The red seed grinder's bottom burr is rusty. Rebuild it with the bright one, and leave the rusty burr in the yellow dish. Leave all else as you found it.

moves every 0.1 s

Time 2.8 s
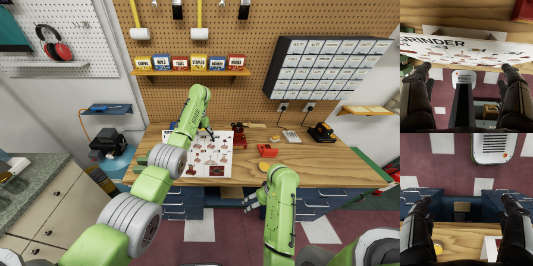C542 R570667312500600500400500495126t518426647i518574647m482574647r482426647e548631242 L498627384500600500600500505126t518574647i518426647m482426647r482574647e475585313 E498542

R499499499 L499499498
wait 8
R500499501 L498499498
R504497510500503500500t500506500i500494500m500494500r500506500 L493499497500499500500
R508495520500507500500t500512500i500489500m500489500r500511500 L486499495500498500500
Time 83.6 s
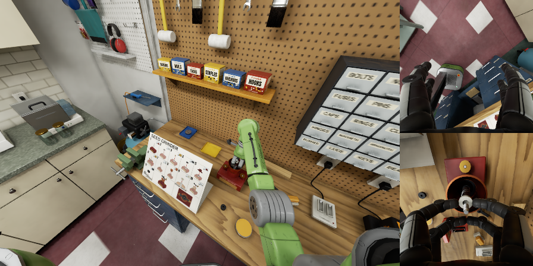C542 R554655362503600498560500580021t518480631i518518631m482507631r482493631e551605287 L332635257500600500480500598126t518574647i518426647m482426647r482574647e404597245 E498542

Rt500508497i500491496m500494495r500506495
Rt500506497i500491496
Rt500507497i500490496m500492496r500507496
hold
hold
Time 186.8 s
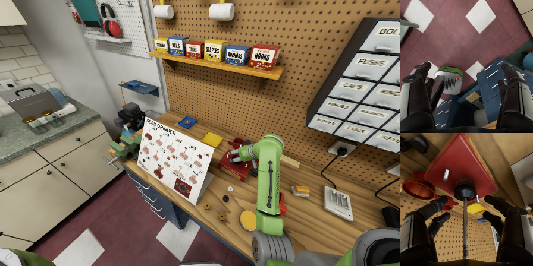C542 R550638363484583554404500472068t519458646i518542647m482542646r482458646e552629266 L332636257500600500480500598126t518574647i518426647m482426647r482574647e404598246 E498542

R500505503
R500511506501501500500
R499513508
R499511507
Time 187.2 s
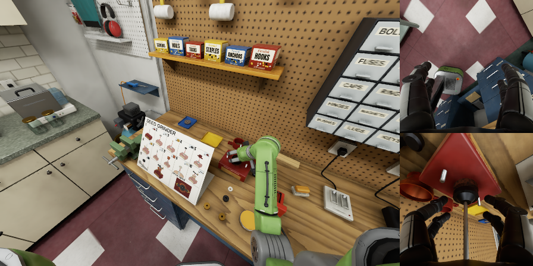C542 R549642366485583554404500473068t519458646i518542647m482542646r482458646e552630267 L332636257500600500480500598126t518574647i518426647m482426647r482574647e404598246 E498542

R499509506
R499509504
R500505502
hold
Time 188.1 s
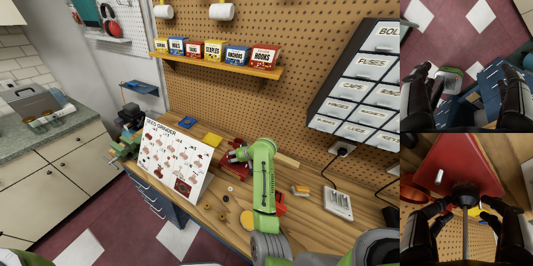C542 R549645368485583554404500473050t519467647i518533647m482533646r482467647e552631267 L332636257500600500480500598126t518574647i518426647m482426647r482574647e404598246 E498542

hold
Rt500504499i500495499m500496499r500504499
Rt500510497i500485496m500488496r500512496
Rt500517495i500476492m500480493r500520493
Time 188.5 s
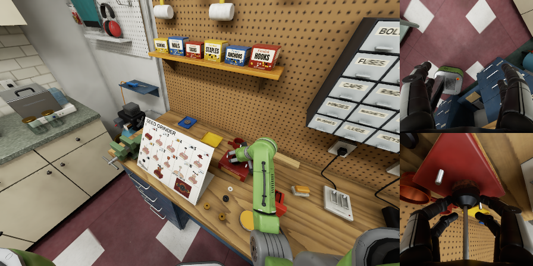C542 R549645368485583554404500473046t519468647i518531646m482522644r482478644e552631267 L332636257500600500480500598126t518574647i518426647m482426647r482574647e404598246 E498542

Rm500483495
Rt500522494i500473492m500487496r500514496
R501499499r500506499
Rm500497499
hold
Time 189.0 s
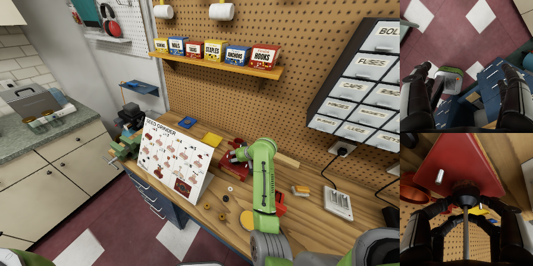C542 R549645368485583554404500473045t519469647i518531646m482507640r482493640e552631267 L332636257500600500480500598126t518574647i518426647m482426647r482574647e404598246 E498542

R500497499
R500489499
R500478499
R501471499
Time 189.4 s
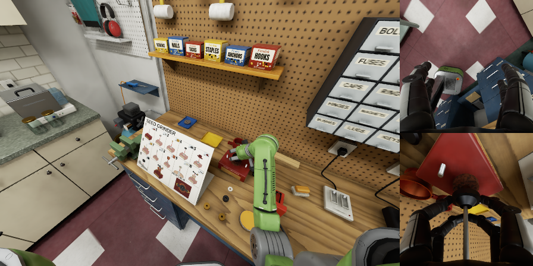C542 R549640368485583554404500473045t519469647i518531646m482507640r482493640e552630268 L332636257500600500480500598126t518574647i518426647m482426647r482574647e404597245 E498542

R501468499
R500468499
R500468499
R500468499
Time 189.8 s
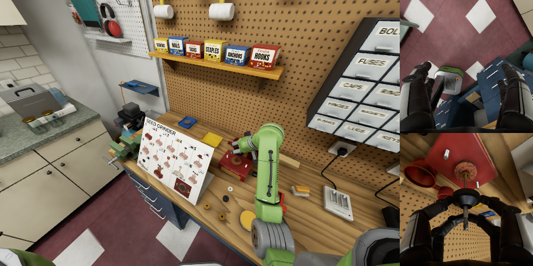C542 R549627368485583554404500473045t519469647i518531646m482507640r482493640e552624273 L332636257500600500480500598126t518574647i518426647m482426647r482574647e404597245 E498542

R501467499
R500468499
R500468499500501500500
R500470498500505500500
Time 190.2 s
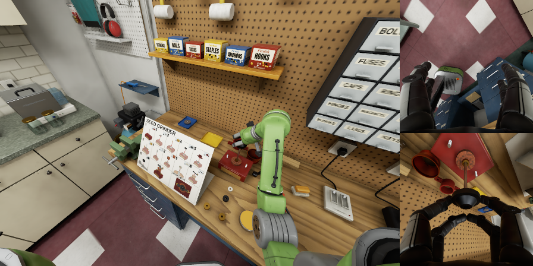C542 R549614368486583555403500474045t519469647i518531647m482507640r482493640e553616277 L332636257500600500480500598126t518574647i518426647m482426647r482574647e404597245 E498542

R499473496500509500500
R498481489500512500500
R496489482500514500500
R493501473500517500500
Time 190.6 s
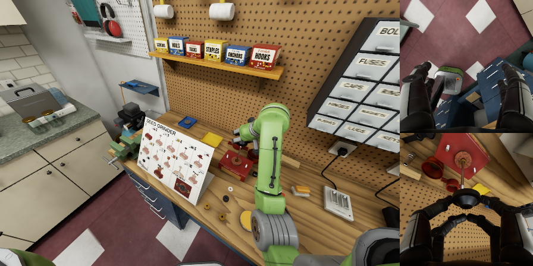C542 R548608364494582556401500490045t519470647i518531647m482507640r482493640e550612276 L332636257500600500480500598126t518574647i518426647m482426647r482574647e404597245 E498542

R491512467500519500500
R491522464500520500500
R491530463500520501500
R491539464499520501500
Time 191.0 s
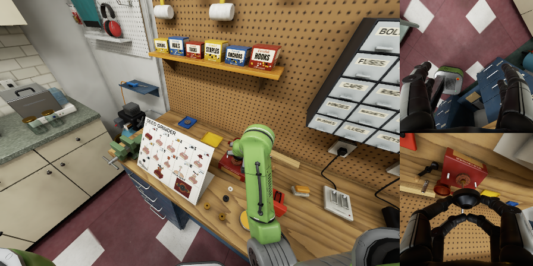C542 R544618349512582556402500521045t519470647i518531647m482507640r482493640e547619262 L332636257500600500480500598126t518574647i518426647m482426647r482574647e404597246 E498542

R491546467499518500500
R493551472499516500500
R494554477499513500500
R496555483499511500500
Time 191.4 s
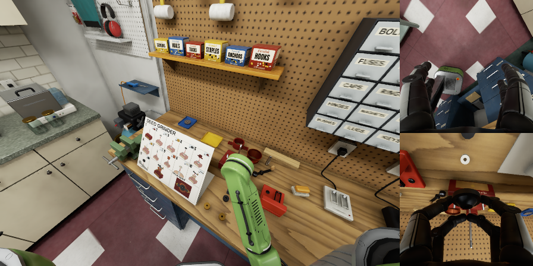C542 R541639338524582552409500542045t519470647i518531647m482507640r482493640e549628246 L332636257500600500480500598126t518574647i518426647m482426647r482574647e404597246 E498542

R498553489500508500500
R500544494500505500500
R500530497500503500500
R500516498
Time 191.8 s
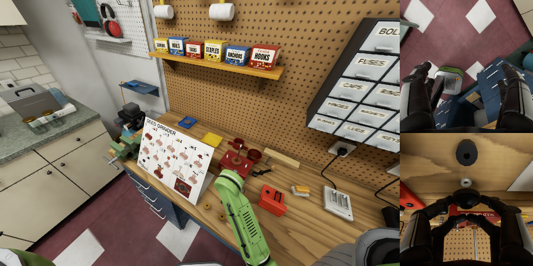C542 R540656336528582550413501549045t519470647i518531647m482507640r482493640e551633239 L332636257500600500480500598126t518574647i518426647m482426647r482574647e404597246 E498542

R500506499
R501500499
hold
hold
hold
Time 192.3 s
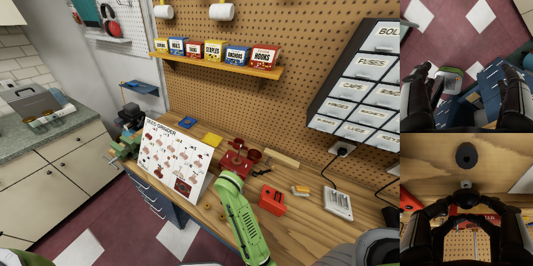C542 R540656336528582550413500549045t519470647i518531647m482507640r482493640e551633239 L332636257500600500480500598126t518574647i518426647m482426647r482574647e404598246 E498542

hold
R501505499
R501511498
R501514498
R500513498
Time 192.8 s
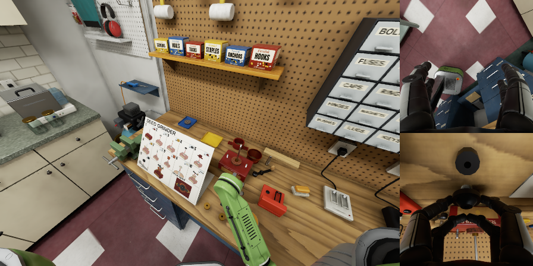C542 R541660336528582549413501549045t519470647i518531647m482507640r482493640e552634238 L332636257500600500480500598126t518574647i518426647m482426647r482574647e404598246 E498542

R500510499
R501508499
hold
hold
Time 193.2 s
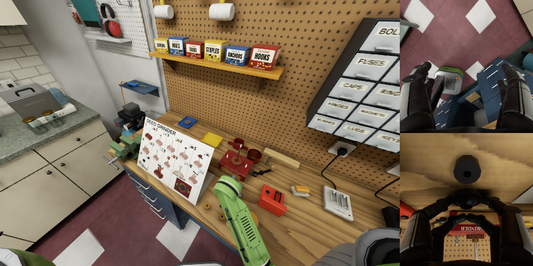C542 R540664336528582550413500549045t519470647i518531647m482507640r482493640e552634237 L332636257500600500480500598126t518574647i518426647m482426647r482574647e404598246 E498542

hold
R501501499t499515496i501478494m500499500
Rt500505499i500492499r500501500
Rt500499500i500501500m500501500r500499500
Rm500501500r500498500
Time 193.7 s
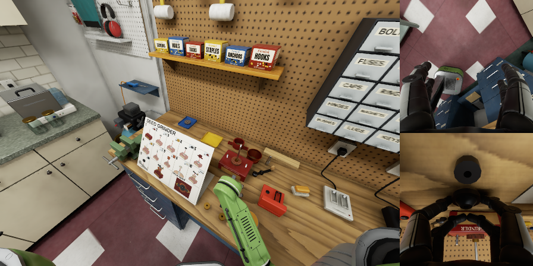C542 R540664336528582550413500549047t519468647i518531647m482508640r482493640e552634237 L332636257500600500480500598126t518574647i518426647m482426647r482574647e404598246 E498542

Rt500499500i500502500m500502500r500498500
Rt500499500i500503500m500503500r500497500
Rt500495500i500506500m500509502r500491502
Rt500488500i500513500m500524505r500476505
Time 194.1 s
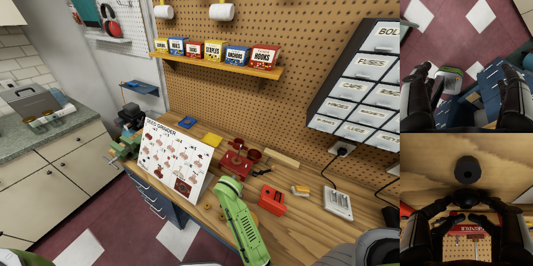C542 R540664336528582550413500549052t519466647i518534646m482512641r482489641e552634237 L332636257500600500480500598126t518574647i518426647m482426647r482574647e404598246 E498542

Rt500485499i500517500m500527505r500472505
Rt500488499i500517500m500522504r500478504
Rt500498499i500513499m500513501r500487501
Rt500505500i500508499
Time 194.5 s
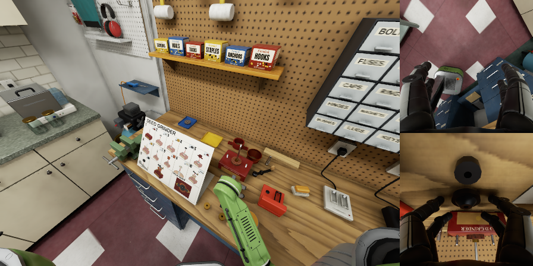C542 R540664336528582550413500548083t519452646i518550646m482539646r482461646e552634237 L332636257500600500480500598126t518574647i518426647m482426647r482574647e404598246 E498542

Rm500503500r500497500
Rt500504500i500501500
Rt500502500i500498500
Ri500494501
Ri500493501r500499500
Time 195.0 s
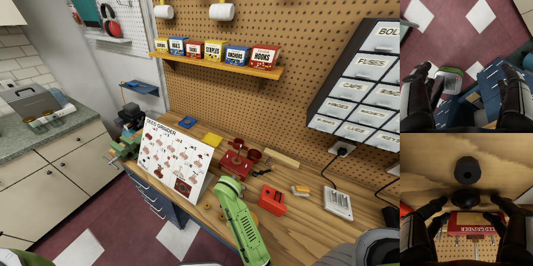C542 R540664336528582550413500548079t519458646i518553646m482541646r482459646e552634237 L332636257500600500480500598126t518574647i518426647m482426647r482574647e404598246 E498542

Ri500493501
Ri500494500
Ri500494500
Ri500495500
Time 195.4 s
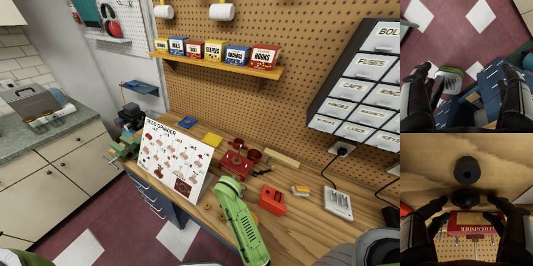C542 R540664336528582550413500549073t519458646i518547646m482541646r482458646e553634237 L332636257500600500480500598126t518574647i518426647m482426647r482574647e404598246 E498542

R501499499i500495500
R498491494i500495500
R495482489
R493473487i500499500
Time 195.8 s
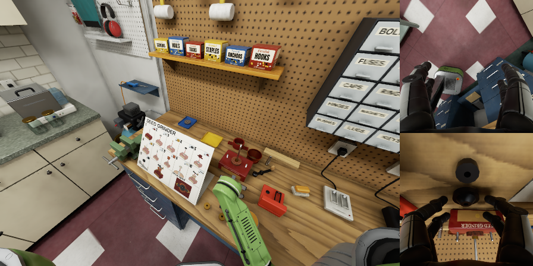C542 R539660333528582550413500548068t519458646i518542646m482541646r482458646e553633236 L332636257500600500480500598126t518574647i518426647m482426647r482574647e404598246 E498542

R494468487
R498459494500499500500
R503452502500498500500
R509448512499496500500
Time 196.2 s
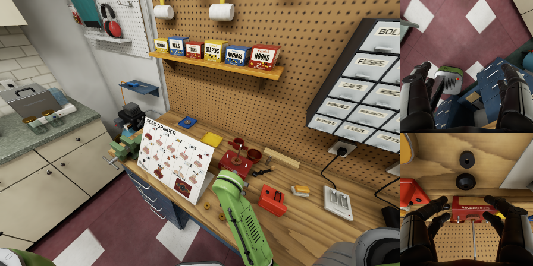C542 R538647331527582550412500547068t519458646i518541646m482541646r482458646e552629239 L332636258500600500480500598126t518574647i518426647m482426647r482574647e404598246 E498542

R513449518499493500500
R516451524500490500500
R519456528500486500500
R520464531500483500500
